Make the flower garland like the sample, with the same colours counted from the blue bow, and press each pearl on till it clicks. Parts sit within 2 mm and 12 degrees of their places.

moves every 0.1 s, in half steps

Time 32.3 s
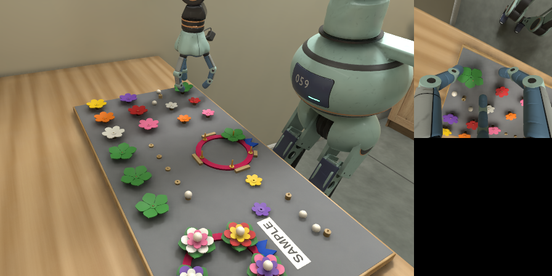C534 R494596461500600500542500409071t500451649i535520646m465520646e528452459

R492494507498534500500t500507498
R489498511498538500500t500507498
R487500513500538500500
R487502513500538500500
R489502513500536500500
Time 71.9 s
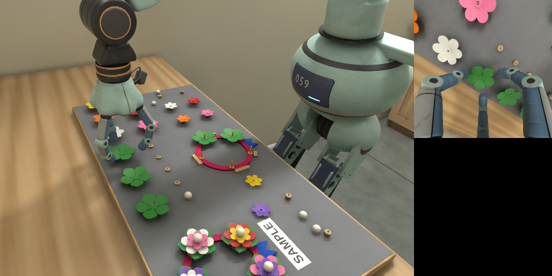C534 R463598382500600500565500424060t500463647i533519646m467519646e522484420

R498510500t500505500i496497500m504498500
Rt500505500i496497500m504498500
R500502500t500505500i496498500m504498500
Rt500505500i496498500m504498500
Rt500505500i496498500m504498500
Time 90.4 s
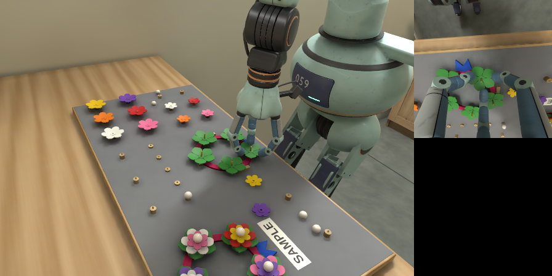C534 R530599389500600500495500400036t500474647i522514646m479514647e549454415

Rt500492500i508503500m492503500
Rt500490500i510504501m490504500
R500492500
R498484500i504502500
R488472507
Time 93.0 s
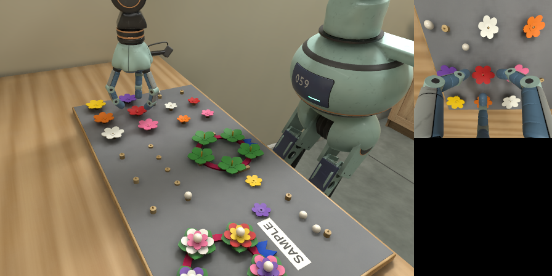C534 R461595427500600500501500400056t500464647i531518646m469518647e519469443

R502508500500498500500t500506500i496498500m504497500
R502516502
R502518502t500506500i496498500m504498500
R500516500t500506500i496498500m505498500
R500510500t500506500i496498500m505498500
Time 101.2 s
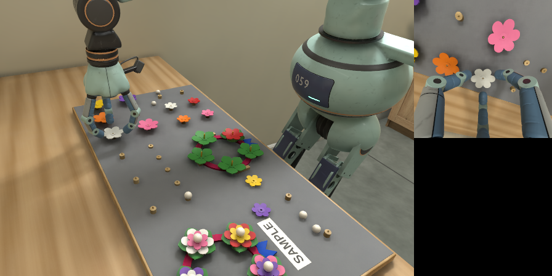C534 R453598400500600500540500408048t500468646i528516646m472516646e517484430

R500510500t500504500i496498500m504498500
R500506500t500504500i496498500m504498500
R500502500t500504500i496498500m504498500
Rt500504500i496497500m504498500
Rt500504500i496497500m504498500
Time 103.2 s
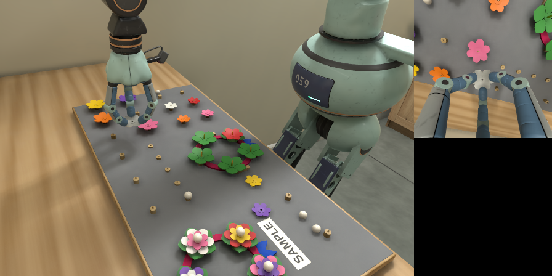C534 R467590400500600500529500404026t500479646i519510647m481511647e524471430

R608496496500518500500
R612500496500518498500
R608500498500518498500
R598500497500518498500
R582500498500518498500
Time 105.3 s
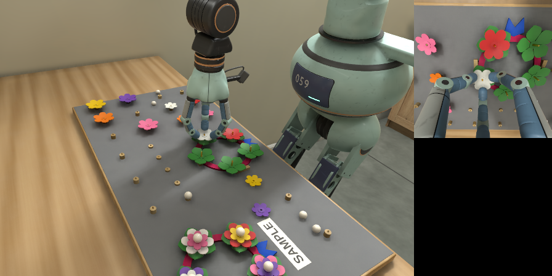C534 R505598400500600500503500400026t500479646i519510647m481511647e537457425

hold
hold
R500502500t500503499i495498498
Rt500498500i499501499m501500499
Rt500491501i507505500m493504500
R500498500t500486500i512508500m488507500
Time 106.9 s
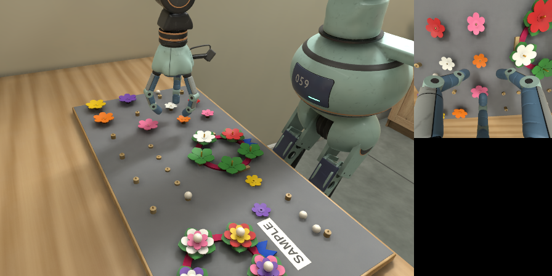C534 R484592417501600499492499400056t500464647i531518646m469518646e530457437

R421500566502508502500
R421500566500508500500
R421500566500510500500
R422504564502510502500
R430508557502510502500
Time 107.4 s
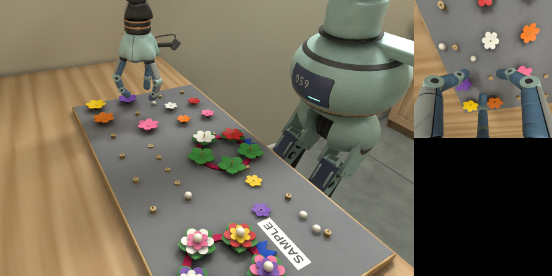C534 R462592435501600500483500401056t500464647i531518646m469518646e520465447

R441512546500508502500
R458514533500508502500
R475514520500506502500
R489508509500504500500
hold
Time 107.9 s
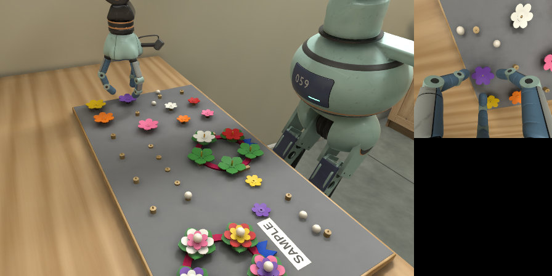C534 R452595443500600500477500403056t500464647i531518646m469518646e515472452

hold
hold
R500510500t500505500i496498500m504498500
R500518500
R500518500t500505500i496498500m504498500
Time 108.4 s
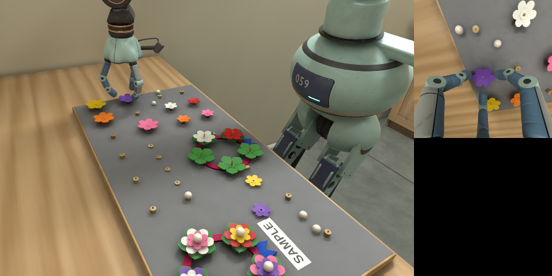C534 R452597443500600500477500403049t500468646i528516646m472516646e514474451

R500514500t500505500i496498500m504498500
R500510500t500505500i496498500m504498500
Rt500505500i496497500m504498500
R500502500t500505500i496497500m504498500
Rt500505500i496497500m504498500
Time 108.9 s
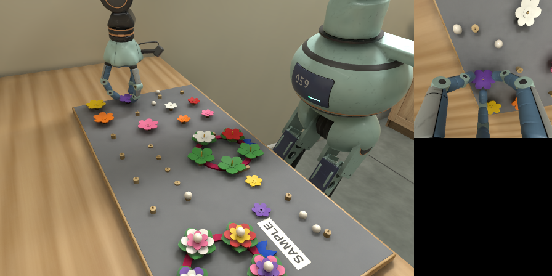C534 R452599443500600500477500403036t500476646i523513646m477514646e514475451

Rt500505500i496498500m504498500
Rt500505500i496498500m504497500
Rt500505500i496498500m504497500
Rt500505500i496498500m504497500
Rt500499500i496497500m504498500
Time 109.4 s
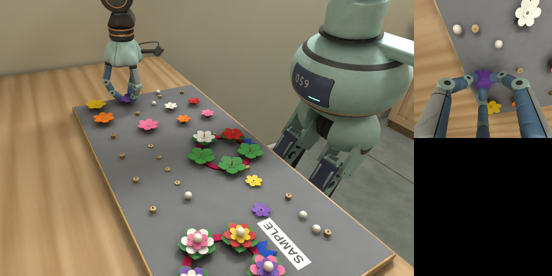C534 R452599443500600500477500403026t500481647i519511647m481511647e514475451

Rt500501499i499499499m501499499
Rt500505498i495497498m505497498
Ri495497497
hold
R500494500
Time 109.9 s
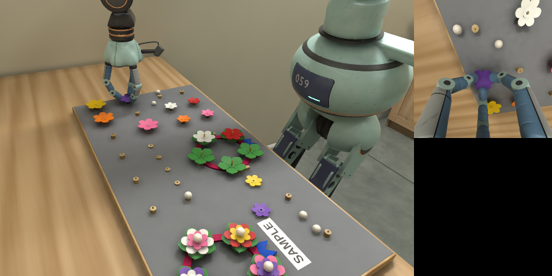C534 R452599443500600500477500403026t500481647i519511647m481511647e514475451

R502486498
R509474489500498500500
R519464479500494500500
R531464460500492500500
R544472443500492500500
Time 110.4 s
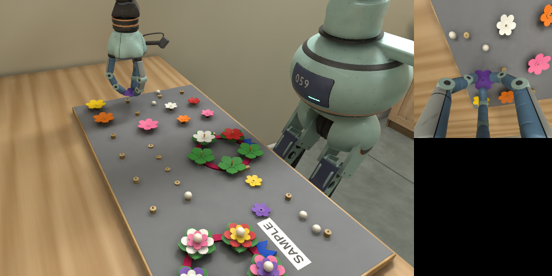C534 R457591436500600500481500402026t500481647i519511647m481511647e518469449

R557484428500492500500
R563494423500492500500
R562500421500492500500
R562500419500492498500
R564500419500492498500
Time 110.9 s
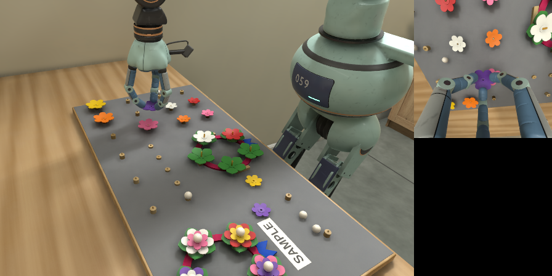C534 R474590415500600500489500401026t500481647i519511647m481511647e526461438

R562500421500490500500
R564500421500490500500
R564500419498492498500
R564500419498492498500
R563502423500492500500
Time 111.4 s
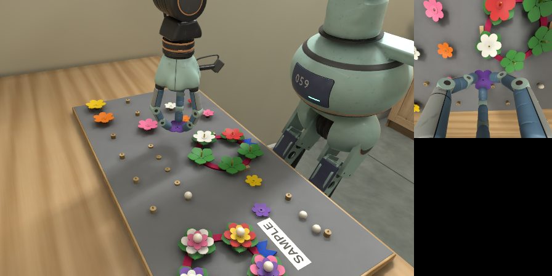C534 R490590396500600500496500400026t500481647i519511647m481511647e535459426

R555500430500492500500
R546500441498492498500
R533500460498492498500
R520500474500494500500
R509500487500496500500
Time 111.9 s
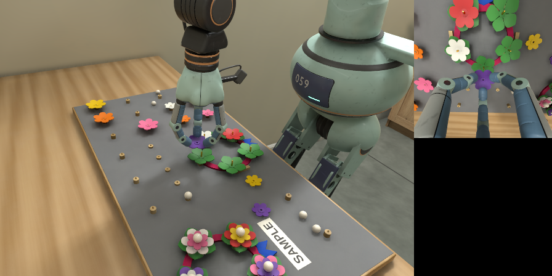C534 R501590382500600500504500400026t500481647i519511647m481511647e540458419

hold
hold
hold
R508510505
R515520511
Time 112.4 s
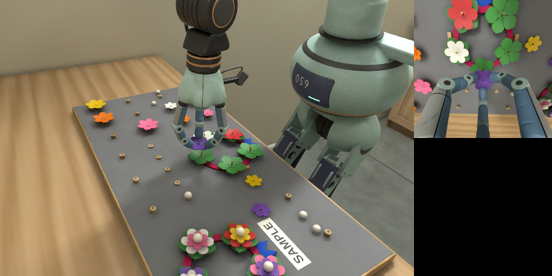C534 R502592383500600500504500400026t500481647i519511647m481511647e540459419

R513522509
R506518506
R502516502
R500516500
R500518500
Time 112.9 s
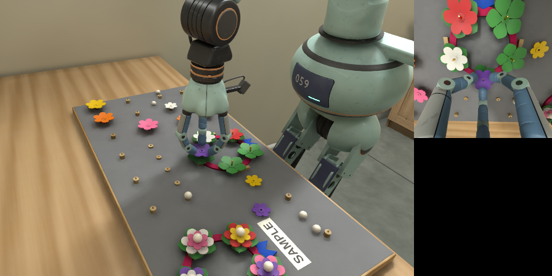C534 R504597384500600500504500400026t500481647i519511647m481511647e539461418

R500516500
R498510500
hold
R500500500
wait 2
R500502500t500499499i499499499m501500499
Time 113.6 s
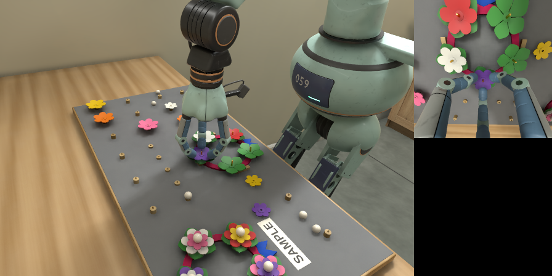C534 R504598384500600500504500400026t500481647i519511647m481511647e538462417

Rt500490500i507503500m493504500
Rt500484500i512506500m488507500
R500498500i512507500m488507500
R500492500
R498484500
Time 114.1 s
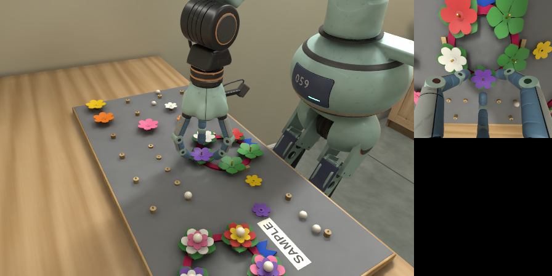C534 R503597384500600500504500400054t500465647i531518647m470518647e539462417

R489472509
R475464518500498500500
R454474533
R435490545500496500500
R420498556500496500500
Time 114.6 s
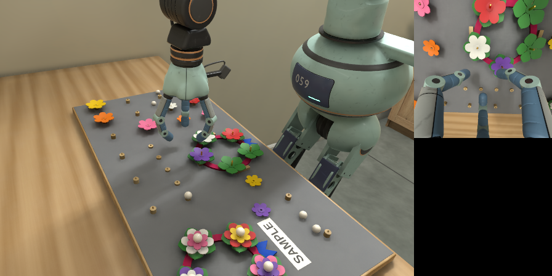C534 R492592392500600500506500400056t500465647i531518647m469518647e536460423

R412500560500496500500
R410500565502496500500
R410500565502496500500
R408500565500496502500
R410500565500496502500
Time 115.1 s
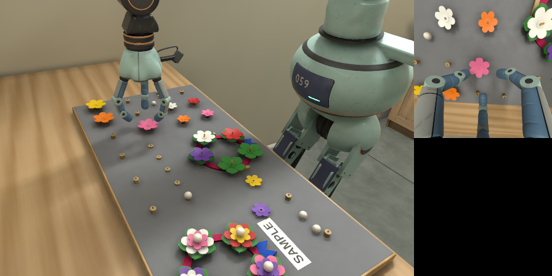C534 R467592409500600500510500401056t500465647i531518647m469518647e525466433

R410500565500496502500
R410500563500496502500
R410500563500496502500
R410502563500496502500
R422508556502496500500
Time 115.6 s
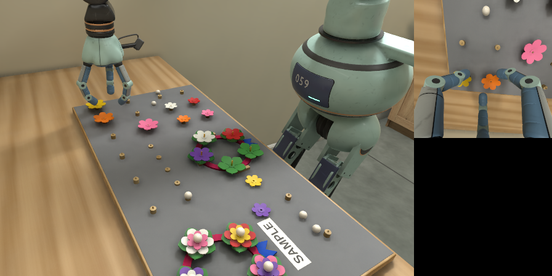C534 R443592426500600500514500401056t500465647i531518647m469518647e514479443

R433512547502496500500
R454514531500496502500
R471514518
R487508509
hold
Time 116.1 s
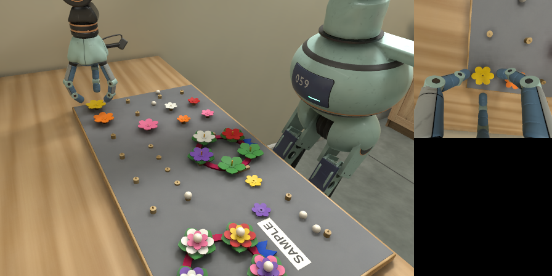C534 R434595432500600500516500401056t500465647i531518647m469518647e509491447

R500500500
hold
R500502500t500506500i496497500m504497500
R500508500500498500500
R500518500t500506500i496497500m504498500
R500518500t500506500i495498500m505498500
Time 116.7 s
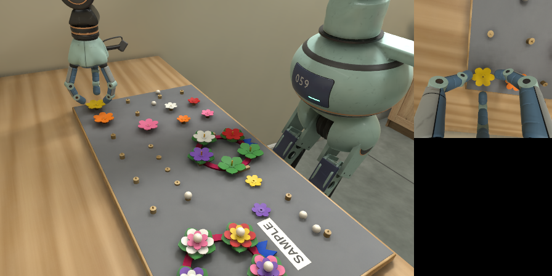C534 R434597432500600500517500401047t500470647i528516647m472516647e509492447

R500514500t500506500i495498500m504498500
R500510500t500506500i495498500m504498500
R500508500t500506500i496497500m504497500
Rt500506500i496497500m504497500
Rt500506500i496497500m504497500
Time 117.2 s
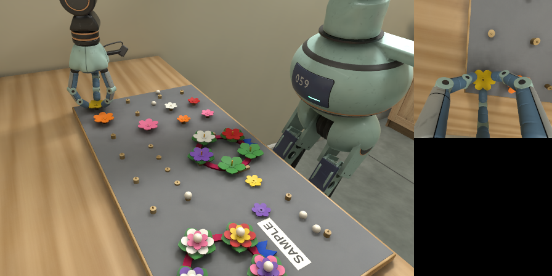C534 R434600432500600500517500401032t500479647i522512647m478513647e508493447

Rt500506500i495498500m505498500
Rt500501499i495498500m505498500
Ri495497500m501500500
Rt500504498i498498499m502499499
Rt500507498i495496497m505497497
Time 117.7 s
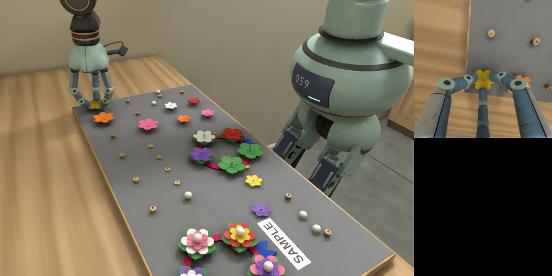C534 R434599432500600500517500401026t500481647i518511648m481511647e508493447

Rm505497498
R500498500
R500494498
R502486498
R509474491
